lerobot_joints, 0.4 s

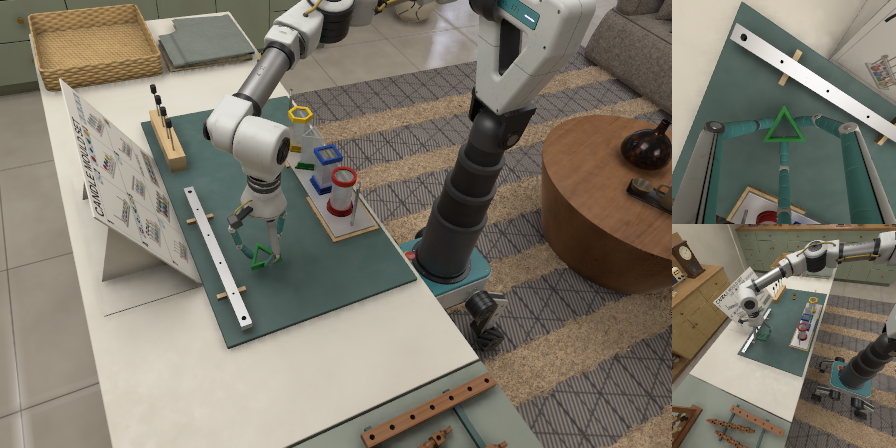R joints 88 -2 -107 41 -80 75 -48, 653 98 835, 0 0 -100, 1 -100 0, 34, tips 0 -23 199, 20 12 199, -20 12 200. Torso joints 353. Base. Camera 893 729 1664, -37 -58 -73, -89 44 10
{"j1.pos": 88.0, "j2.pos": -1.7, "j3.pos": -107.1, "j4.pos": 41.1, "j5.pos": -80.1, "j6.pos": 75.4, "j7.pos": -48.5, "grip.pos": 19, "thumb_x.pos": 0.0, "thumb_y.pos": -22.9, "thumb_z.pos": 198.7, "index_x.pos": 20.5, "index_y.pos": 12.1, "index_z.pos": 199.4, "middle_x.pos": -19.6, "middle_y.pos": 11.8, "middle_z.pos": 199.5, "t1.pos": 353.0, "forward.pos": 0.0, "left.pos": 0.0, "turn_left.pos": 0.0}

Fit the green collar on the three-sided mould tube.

{"j1.pos": 98.0, "j2.pos": 14.9, "j3.pos": -108.4, "j4.pos": 70.9, "j5.pos": -79.3, "j6.pos": 75.9, "j7.pos": -28.3, "grip.pos": 11, "thumb_x.pos": 0.0, "thumb_y.pos": -7.4, "thumb_z.pos": 194.2, "index_x.pos": -1.4, "index_y.pos": -0.1, "index_z.pos": 191.4, "middle_x.pos": 1.3, "middle_y.pos": -0.9, "middle_z.pos": 191.3, "t1.pos": 353.3, "forward.pos": 0.0, "left.pos": 0.0, "turn_left.pos": 0.0}
